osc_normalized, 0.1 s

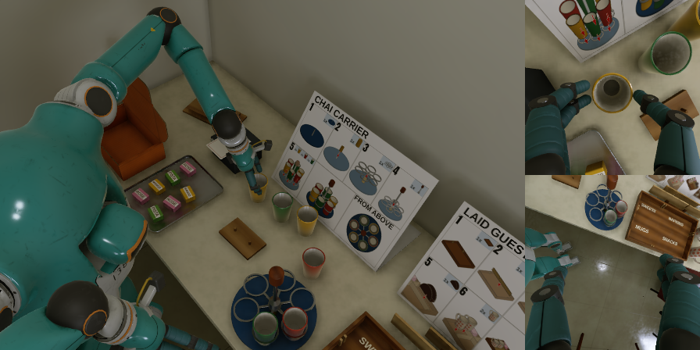R 306 -206 1109, 33 26 -91, 90 -38 22, 126, tips 0 -75 146, 12 74 147, -12 74 147. L 375 379 823, 31 7 -95, 24 -97 1, 60, tips 0 39 145, 12 -39 147, -12 -39 146. Base. Camera 476 -507 1894, -6 64 -76, 99 11 1

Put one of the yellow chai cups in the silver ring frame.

[0.000, 0.000, 0.000, 0.000, 0.000, 0.000, -1.00, 0.000, 0.000, 0.000, 0.000, 0.000, 0.000, 0.000, 0.000, 0.000, 0.003, 0.000, -0.015, 0.000, 0.000, 0.000, 0.35, 0.000, -0.027, 0.000, 0.000, 0.025, 0.000, 0.000, 0.023, 0.000, 0.000, 0.000, 0.000]
